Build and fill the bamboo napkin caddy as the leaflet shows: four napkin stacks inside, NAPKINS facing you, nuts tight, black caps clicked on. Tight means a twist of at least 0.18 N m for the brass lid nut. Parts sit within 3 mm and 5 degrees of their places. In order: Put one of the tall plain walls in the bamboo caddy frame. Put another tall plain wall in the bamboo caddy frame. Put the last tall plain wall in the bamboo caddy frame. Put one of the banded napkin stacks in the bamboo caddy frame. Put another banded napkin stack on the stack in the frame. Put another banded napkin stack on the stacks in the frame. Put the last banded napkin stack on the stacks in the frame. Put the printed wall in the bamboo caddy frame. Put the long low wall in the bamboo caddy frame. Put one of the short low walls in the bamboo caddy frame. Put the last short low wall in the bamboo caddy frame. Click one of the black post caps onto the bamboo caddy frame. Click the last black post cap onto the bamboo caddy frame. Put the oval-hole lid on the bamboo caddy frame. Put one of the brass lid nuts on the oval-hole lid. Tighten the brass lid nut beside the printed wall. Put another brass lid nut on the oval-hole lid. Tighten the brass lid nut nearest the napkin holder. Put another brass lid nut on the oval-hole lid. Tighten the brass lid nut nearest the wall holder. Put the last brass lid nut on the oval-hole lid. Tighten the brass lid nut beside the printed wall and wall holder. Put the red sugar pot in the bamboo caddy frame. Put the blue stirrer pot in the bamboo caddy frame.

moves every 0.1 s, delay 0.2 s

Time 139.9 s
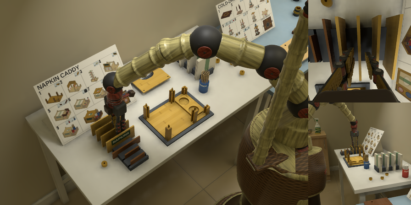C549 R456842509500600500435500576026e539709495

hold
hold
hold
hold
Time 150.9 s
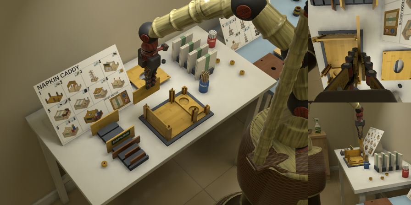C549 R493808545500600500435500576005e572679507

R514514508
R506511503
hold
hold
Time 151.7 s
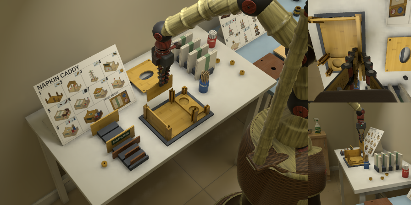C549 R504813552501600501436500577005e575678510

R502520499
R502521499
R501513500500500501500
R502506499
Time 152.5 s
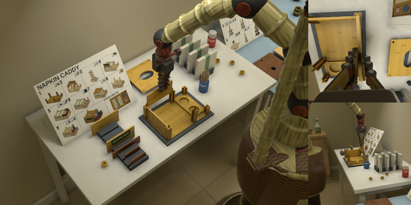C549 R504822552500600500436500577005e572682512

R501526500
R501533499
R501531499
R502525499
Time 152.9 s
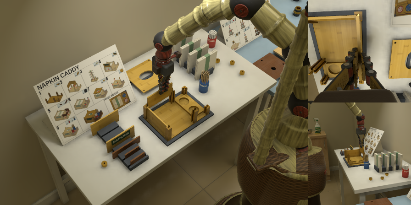C549 R505828552501600500436500577005e570685514

R502517499500500501500
R502508499
hold
hold
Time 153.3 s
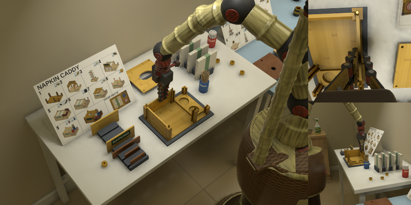C549 R504840552500600500436500577005e565691517

R501499500500500500520
hold
hold
hold
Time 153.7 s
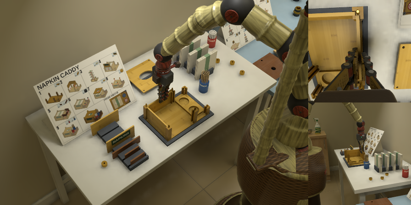C549 R504840552500600500436500577005e565692517

hold
hold
hold
hold
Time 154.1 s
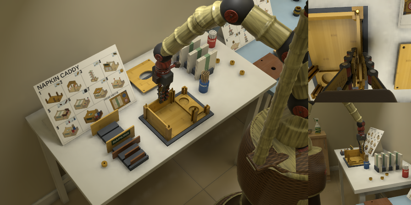C549 R504841552500600500436500577014e565692517

R501495499
R498482498
R493468496
R483463491
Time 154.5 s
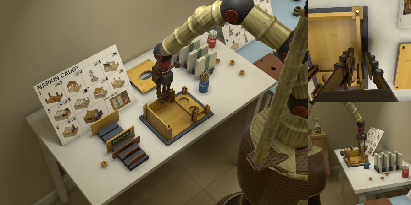C549 R504840552500600500436500577026e565692517

R472466486
R459475481
R450484478
R447493477
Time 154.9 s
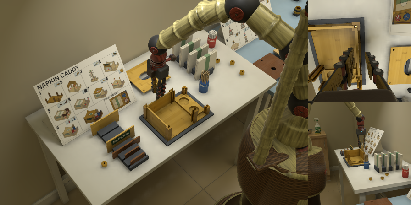C549 R497827548500600501436500577026e566687512

R446498476
R447502476
R448505476
R449510477500499502500
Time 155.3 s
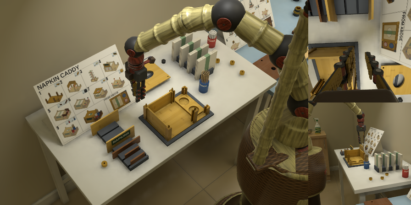C549 R474823539501600500436500577026e555694507

R452515478
R461522482
R473528488
R486530494
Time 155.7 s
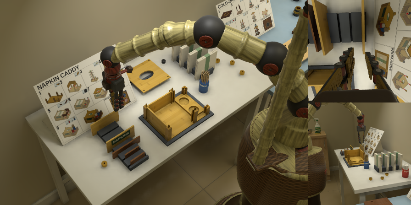C549 R451828529501600501436500576026e541708503

R496526497
R500515499
hold
hold
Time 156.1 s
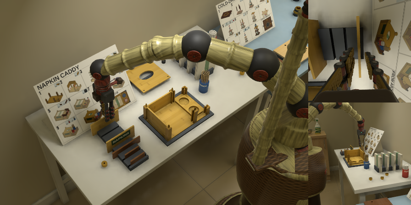C549 R443841525501600500436500576026e533721502

hold
hold
hold
R502498500500500500474
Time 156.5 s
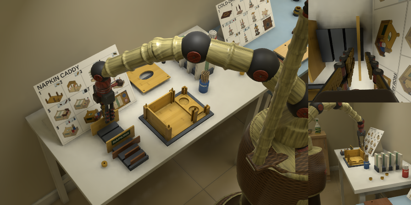C549 R443842525500600500435500576026e533721502

hold
hold
hold
hold
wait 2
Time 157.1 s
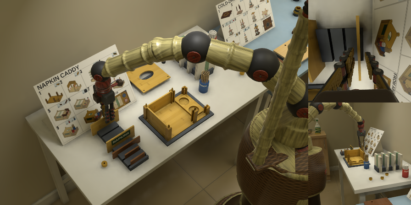C549 R443842525500600500435500576025e533721502

hold
hold
hold
R501488499
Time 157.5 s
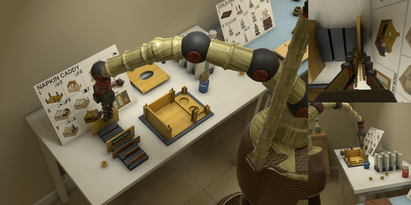C549 R443842525500600500436500576006e533721502

R501471499
R501454499
R502443500
R504444500500501500500
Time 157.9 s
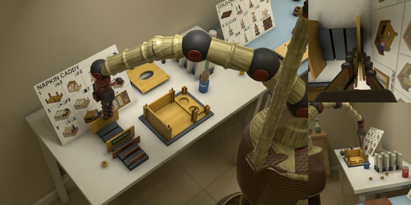C549 R443837525500600500436500577005e534718502

R505453500500502500500
R511468501499508499500
R521479504499518499500
R535489507500525500500
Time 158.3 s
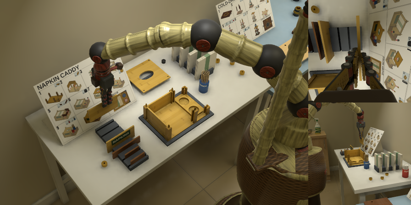C549 R444816525499600501437499577005e540707501

R550494510500529500500
R558498511500530500500
R560499512499530500500
R559501512499530499500
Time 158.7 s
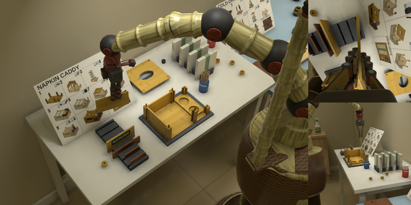C549 R457811528499600500466499594005e550695502

R559501512500530499500
R559501511500530499500
R560500511499530499500
R560500512499530499500
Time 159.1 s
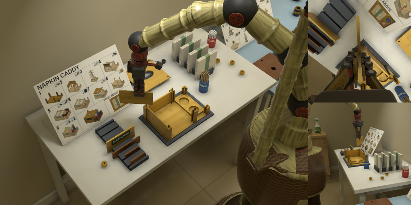C549 R483812534499600500511500599005e566683503

R559500513500529499500
R558500512500528499500
R557500511500527499500
R550500509500521499500
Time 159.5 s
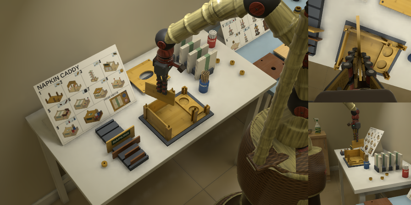C549 R508813540499600500553501585005e581674504

R538500507500511499500
R524499505500504498500
R510499503
Re494497503
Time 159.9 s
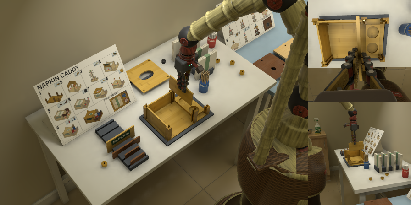C549 R529813544499600500576501565005e592670504

R500498499
hold
hold
hold
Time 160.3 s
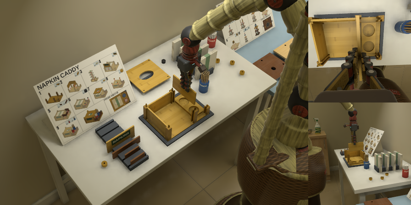C549 R531814545501600500577500564005e592669504

hold
hold
R502498500
hold
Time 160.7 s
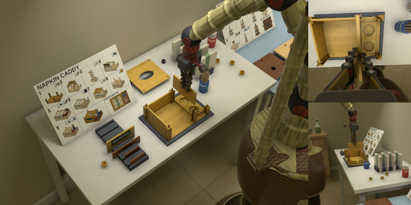C549 R531813544501600500577500564005e593669504

R502498499
hold
hold
R501500499
R501503498500501500500
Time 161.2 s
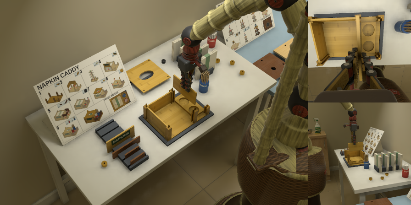C549 R532813544501600500577500564005e593669504

R501511498
R501518499
R502518499
R502512500
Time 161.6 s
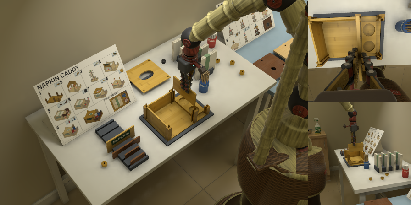C549 R531816544501600500577500564005e591670505

R502504499
hold
hold
hold
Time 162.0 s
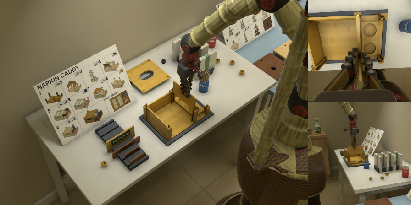C549 R532822544501600500577500564005e588673507

R501513500
R501526500
R501534500
R501532499
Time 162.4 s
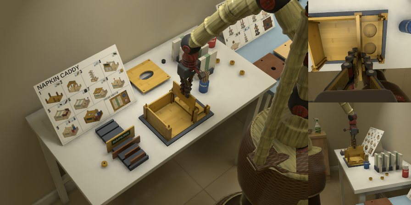C549 R532824544501600500577500564005e587674508

R503526498
R502517499
R502507499
hold
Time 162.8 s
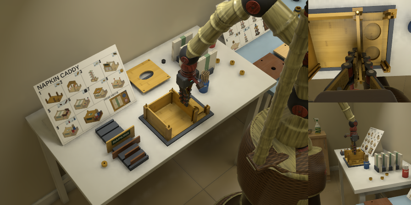C549 R532838544501600500577499564005e579681513

hold
hold
R502499499500500500528
hold
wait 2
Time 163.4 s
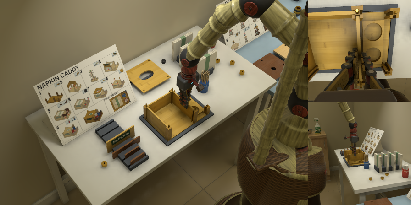C549 R532840544501600500577500564005e578682513

hold
hold
hold
hold
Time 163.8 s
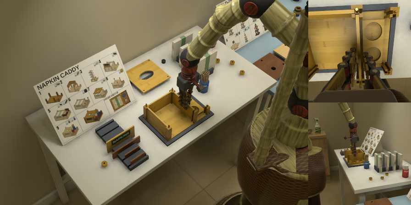C549 R532841544501600500577500564020e578683513

hold
hold
R501496500
R501480501
R503462503500498500500
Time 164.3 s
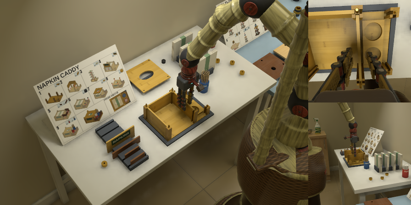C549 R532841544501600500577500564034e578683513

R507453511500490500500
R512455521500481500500
R516465535500474500500
R520475545500468499500
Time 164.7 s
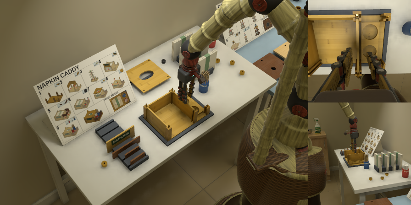C549 R533828546501600500573500568034e586675510

R523487551501466499500
R524495553501465500500
R525500553501465499500
R526502554501465499500
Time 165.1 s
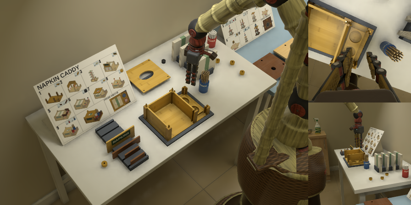C549 R540817564500600500537500593034e593672514

R526503554501465500500
R526503554501466500500
R526503553502466499500
R525503551502466499500
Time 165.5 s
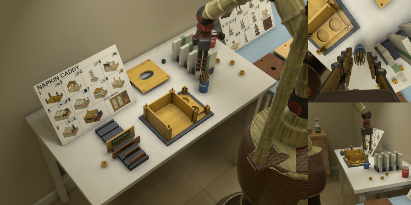C549 R550818587499600499485501599034e596676527

R520502542501473500500
R515502531501482500500
R509500517502490500500
R504499505
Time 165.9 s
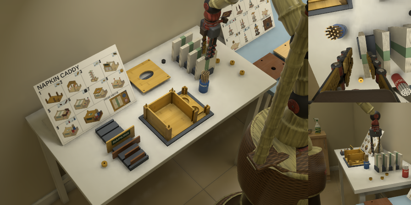C549 R559820608499600499443501582034e598682539

hold
hold
R501507499
R500515499
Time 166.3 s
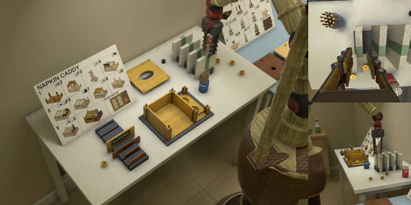C549 R561821613499600500436499576034e599683541

R499517498
R499513498500501500500
hold
R502500499500500500500
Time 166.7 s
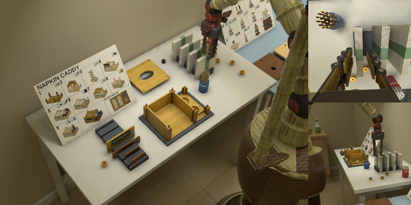C549 R560826613500600500436499577034e597686543

R502498499
hold
hold
hold
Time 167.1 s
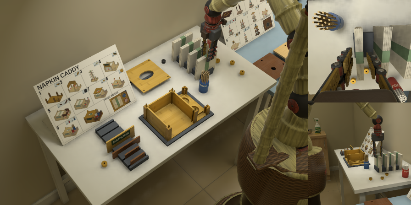C549 R560828612500600500436500577034e597687544

R501498500500500500466
R500498500
hold
hold
hold
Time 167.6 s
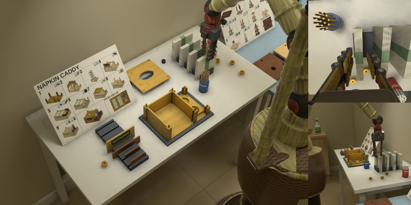C549 R560828612500600500436500577031e596687544

hold
hold
R502495499
R502481499
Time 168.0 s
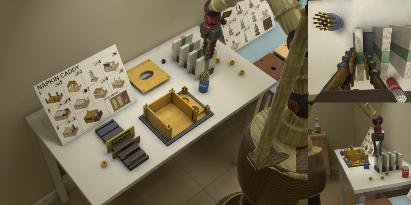C549 R560828612500600500436500577017e596687544

R501464500
R501451499501500500500
R501447496
R497447489503499499500
